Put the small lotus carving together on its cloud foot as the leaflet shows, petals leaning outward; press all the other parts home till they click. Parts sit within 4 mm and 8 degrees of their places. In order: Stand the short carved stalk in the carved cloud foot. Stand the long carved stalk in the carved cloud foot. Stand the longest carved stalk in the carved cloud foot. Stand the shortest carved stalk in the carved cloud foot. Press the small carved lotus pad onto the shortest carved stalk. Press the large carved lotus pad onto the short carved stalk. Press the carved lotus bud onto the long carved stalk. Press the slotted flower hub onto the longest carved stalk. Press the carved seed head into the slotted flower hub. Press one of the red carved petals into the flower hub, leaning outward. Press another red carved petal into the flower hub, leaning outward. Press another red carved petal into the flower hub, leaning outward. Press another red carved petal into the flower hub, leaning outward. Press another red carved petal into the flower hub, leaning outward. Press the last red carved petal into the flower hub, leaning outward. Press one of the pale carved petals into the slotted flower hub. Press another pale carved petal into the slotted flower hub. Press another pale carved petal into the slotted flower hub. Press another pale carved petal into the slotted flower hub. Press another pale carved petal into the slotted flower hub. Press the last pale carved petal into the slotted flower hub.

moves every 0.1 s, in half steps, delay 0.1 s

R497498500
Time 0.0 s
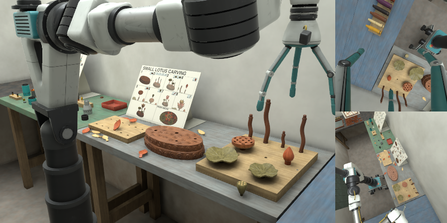C518 R577562431500600500433500575175t500404700i583548700m417548700e516507364

hold
R500502503500500497500
R505506506502500493500
R514512509505498487500
R521518511508496482500
R528522515509494478500
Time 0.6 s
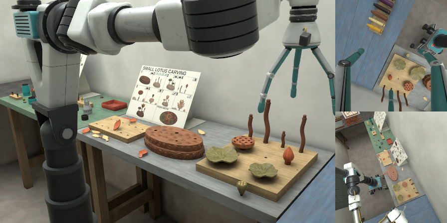C518 R579564432503600501433501575175t500404700i583548700m417548700e515507364

R532526520512492472500
R537530526514488468500
R536530530516484464500e469488472
R531528537519480461500
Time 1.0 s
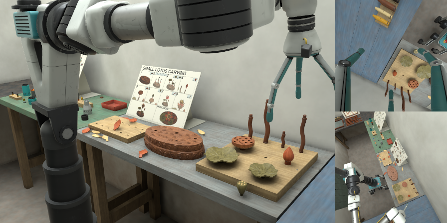C518 R585568435516598507431506572175t500404700i583548700m417548700e512504361

R524524543521474458500
R511522550524470458500
R495516556527464459500
R499500552523458451500e449480468
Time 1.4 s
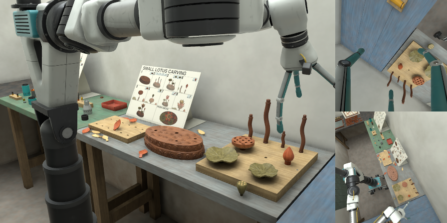C518 R592572442535591520424515564175t500404700i583548700m417548700e507502357

R517478539514452441500e449492465
R526462528505446432500e449502465
R520454525499440428500e453506473
R500460527493438430500e456510476
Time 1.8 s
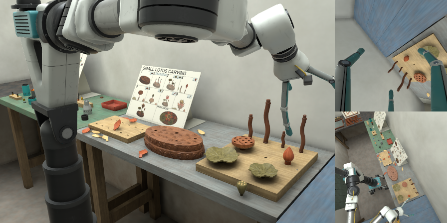C518 R595569451553575539418534545175t500404700i583548700m417548700e499500352

R480468532490438433500e458512476
R463476537487438439500e461516476
R446488539485440443500e467522482
R433500540484442450500
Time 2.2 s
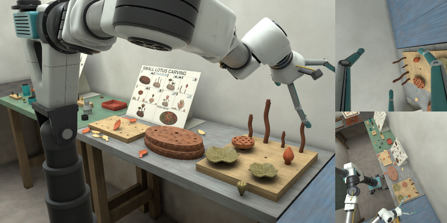C518 R595562456561555556427566515175t500404700i583548700m417548700e492502348

R425510537485444457500
R422516534486448464500
R424518530488454470500
R431520526490460474500
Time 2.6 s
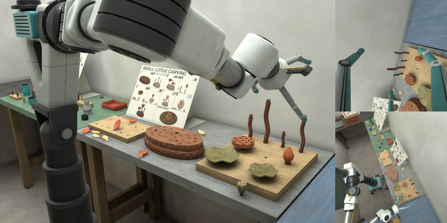C518 R584563463555546570446583487175t500404700i583548700m417548700e488505345

R441518519492468480500
R454514515493476487500
R470510509496484493500
hold
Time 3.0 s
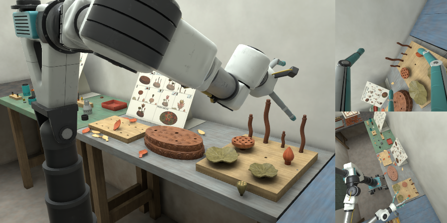C518 R574565467546543577461588474175t500404700i583548700m417548700e485507344

hold
hold
hold
hold
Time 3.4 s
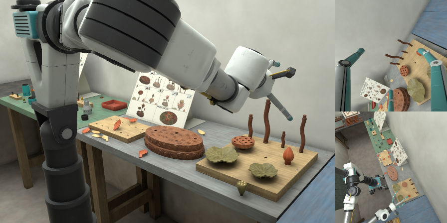C518 R572566468544544579463589471175t500404700i583548700m417548700e485507344

hold
R496498501
R494496503
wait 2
R499498501
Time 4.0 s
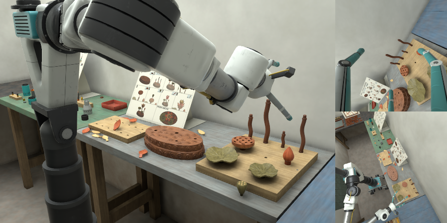C518 R571566468544544579463588471175t500404700i583548700m417548700e484507344

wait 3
R500498506500498497500
R502494514500494497500
R505490528500488494500
R507486543500480492500e538514514
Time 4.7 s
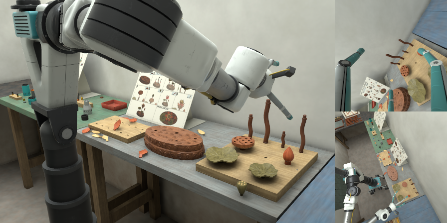C518 R572566469543543580465589471175t500404700i583548700m417548700e485507344

R509484557501474486500e550522525
R510484570499466484500e564524531
R508486582495458483500e580520546
R506490592492452483500e591518557
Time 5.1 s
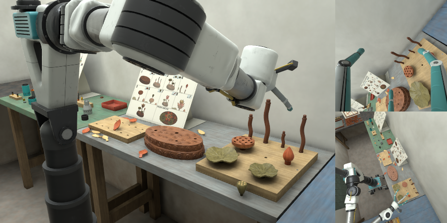C518 R573563479533540585476591466175t500404700i583548700m417548700e493509348

R503498595488448481500e598520568
R502508596482444481500e602520578
R502516593475444482500
R505526588467444482500
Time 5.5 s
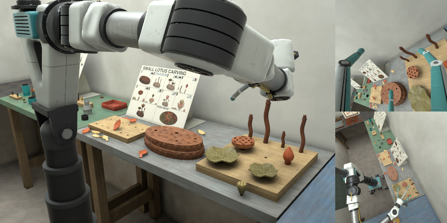C518 R572564494512544589497590456175t500404700i583548700m417548700e508512358

R512536578458448484500
R523542569451454485500
R533542557445460485500
R545540546441468486500
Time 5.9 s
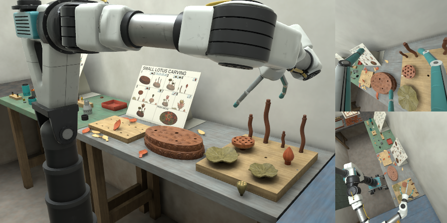C518 R574571506491563577520577440175t500404700i583548700m417548700e526514376

R554532535438476486500e574488644
R560522526437484485500e562486644
R562510519437492485500e550484639
R560500512438500486500e540480637
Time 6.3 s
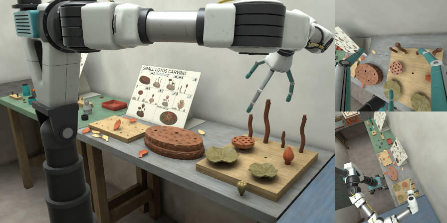C518 R583578510488585551535552422175t500404700i583548700m417548700e538512398

R556488508442506488500e529478629
R548478505448510488500e522478621
R537474501452512490500e514480610
R530472500458514490500e506484592
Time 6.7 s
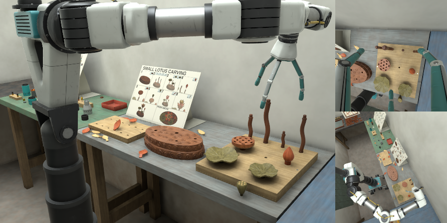C518 R593578510494597522535523409175t500404700i583548700m417548700e544509419

R521474499465514492500
R516474499473512492500
R509478498482508495500
R503486497489506497500
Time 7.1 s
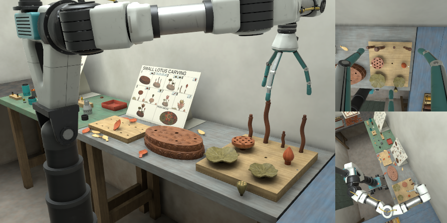C518 R597574508499600504529504404175t500404700i583548700m417548700e545505432

hold
hold
hold
hold
hold
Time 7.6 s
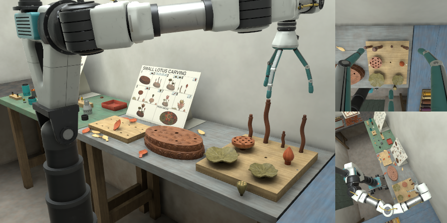C518 R598573508500600500527500404175t500404700i583548700m417548700e545504435

hold
R493498501
hold
R494498500
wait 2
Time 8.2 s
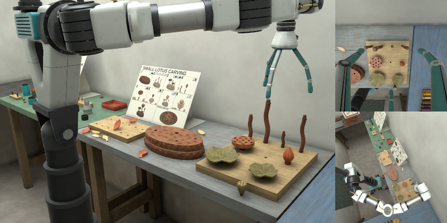C518 R598573508500600500527500404175t500404700i583548700m417548700e545504435

R504504507t500504500i496498500m504498500
R512516516t500510500i491495500m509495500
R522544526t500512500i490494500m510494500
R526574531t500511500i490494500m510494500
R524606529t500511500i490494500m510494500
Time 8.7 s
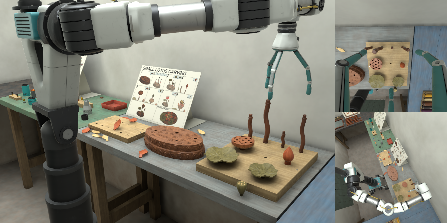C518 R600576510499600500527500404159t500414700i574543700m426543700e545505439

R519628523t500511500i490495500m510495500
R512634516t500511500i490495500m510495500
R507626510t500511500i490494500m510494500
R503602506t500511500i491494500m509494500
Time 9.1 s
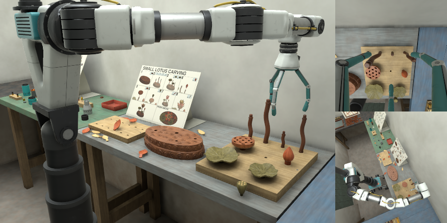C518 R604598514499600500527500404127t500430700i560535700m440535700e544517449

R500574503t500511500i490494500m509494500
R499546501t500511500i490494500m510494500
R497524500t500511500i490494500m510494500
R496510498t500512500i490494500m510494500
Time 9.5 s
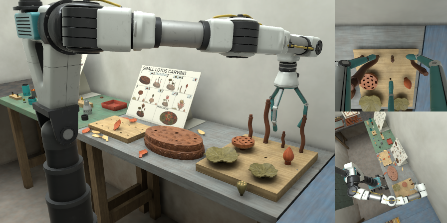C518 R605610515499600500527500404101t500443700i549528700m450528700e543522451

Rt500512500i490494500m510494500
Rt500512500i490494500m510494500
Rt500512500i489494500m511494500
Rt500512500i489494500m511494500
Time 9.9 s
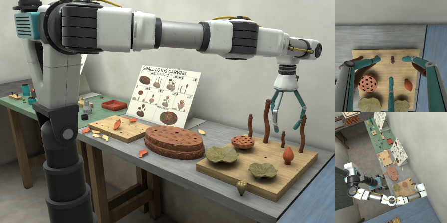C518 R605611515500600500527500404071t500459700i537521700m463521700e543523451

Rt500513500i489494500m511494500
Rt500513500i489494500m511494500
Rt500507500i494497500m506496500
Rt500511497i486492496m515492496
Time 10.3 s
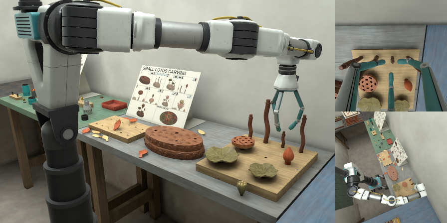C518 R605611515500600500527500404038t500476700i523513700m477513700e543523451

Rt500503500i498499500m502499500
Rt500505498i494496498m506497498
Rt500516495i482489493m518489493
Rt500499501i501500501m499500501
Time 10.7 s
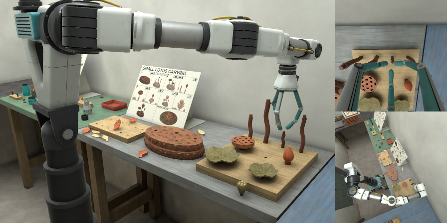C518 R605611515500600500527500404022t500483699i515509699m485509699e543523451

hold
hold
hold
hold
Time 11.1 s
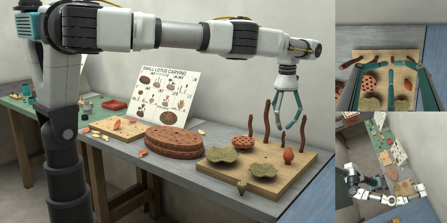C518 R605611515500600500527500404022t500482700i515508699m485508699e543523451

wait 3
R501504499
R504510499499498499500
R507516499
R506518500
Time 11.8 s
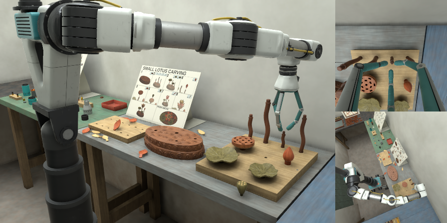C518 R605612515500600500528500404023t500482700i516509699m484509699e543523452

R501518499
R497516500
R497512500
R497508500
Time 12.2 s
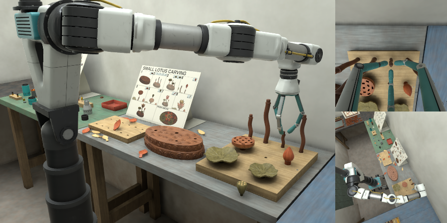C518 R606616515500600500528500404023t500482700i516509699m484509699e542525455

hold
hold
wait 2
Rt500505500i496498500m504498500
hold
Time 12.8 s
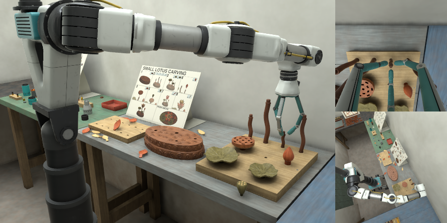C518 R607617515500600500528500404023t500482700i516509699m484509699e542526455

Rt500506500i495498500m505498500
Rt500506500i496498500m504498500
Rt500505500i496498500m504498500
Rt500506500i496497500m504497500
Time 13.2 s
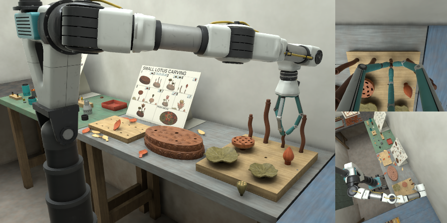C518 R607617515500600500528500404009t500491700i510506700m490506700e542526455

Rt500506500i496497500m504497500
Rt500508497i490494496m510494496
Rt500523488i470483483m530483483
Rt500537478i454473468m546473468
R494496500t500539477i450472464m550472464
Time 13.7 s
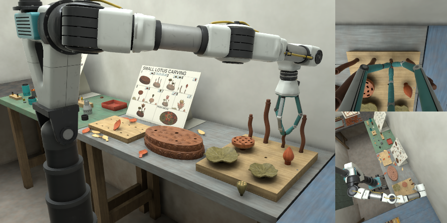C518 R607617515500600500528500404003t500495699i508504699m492504700e542526455

R494492500t500536479
R494488500t500536480
R494482500t500535481i449472464m551472464
R494476500
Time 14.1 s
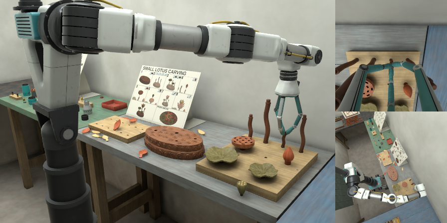C518 R607617515500600499528499404001t500497697i508504699m492504699e542526455

R494470500
R494472500
R496472501
R496470501
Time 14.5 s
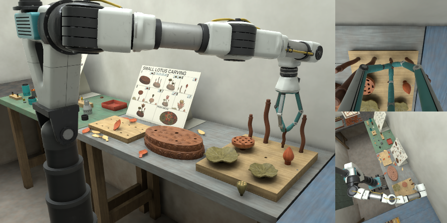C518 R607613515500600499528499404001t500497697i508504699m492504699e542524454

R496470501i448473463m551473463
R496474501t500534481i452474466m548473466
R496480498t500531482
R496498498t500492505i500502502m500502502
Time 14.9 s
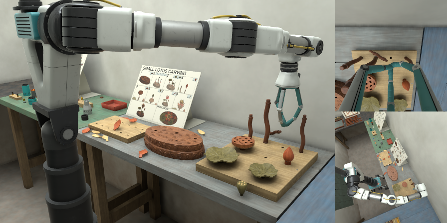C518 R607609515500600500528500404000t500502695i505501698m495501698e543521453

Rt500495505i497501502m503500502
hold
Rt500504498i484494493m516493493
Rt500521489i463482479m537481479
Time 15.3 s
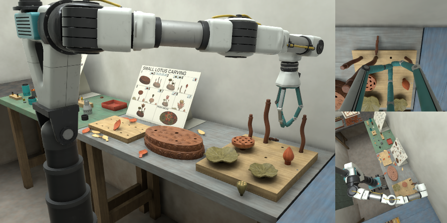C518 R607609515500600500528500404000t500500698i509502701m492502701e543521453

Rt500535480i447473464m553472463
Rt500534480i448473463m553472462
Rt500517490i465483478m535483478
R496494498t500465514i507519504m492510501
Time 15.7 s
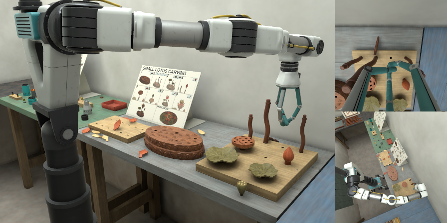C518 R607609515500600500528500404028t500528683i494478690m506491694e543522453

R494488500t500452520i544535524m458525516
R496480501t500457517i542533520m462524513
R496472501t500464511i528527511
R496466498i508512502
